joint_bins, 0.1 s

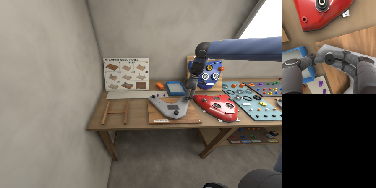R joints 124 62 -129 111 -77 11 -18, 673 -481 71, 0 0 -100, -89 46 0, 18, tips 0 -22 158, 15 18 160, -15 19 160. Torso joints 621. Base. Camera 139 -22 597, 76 -13 -64, -17 -99 0

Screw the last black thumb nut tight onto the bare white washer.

128 129 128 128 129 128 166 6 128 128 128 128 128 128 128 128 128 129 128 128 128
